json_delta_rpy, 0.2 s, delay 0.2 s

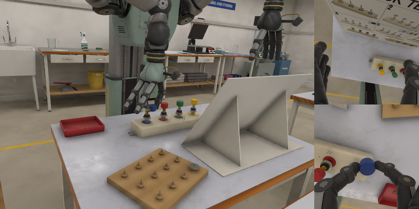R 449 -256 129, 1 0 -100, 21 -98 0, 22, tips 0 -20 145, 23 104 128, 0 20 147, -23 104 128. L 620 93 312, 0 0 -100, 0 -100 0, 126, tips 0 76 145, 23 -74 147, 0 -74 147, -23 -74 147. Base. Camera 982 -713 357, -71 63 -30, 65 76 7

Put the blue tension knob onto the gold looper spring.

{"right": {"position": {"x": -18.1, "y": 7.9, "z": 4.2}, "rotation": {"roll": -0.1, "pitch": 0.1, "yaw": 8.4}, "grip": 0.06}}
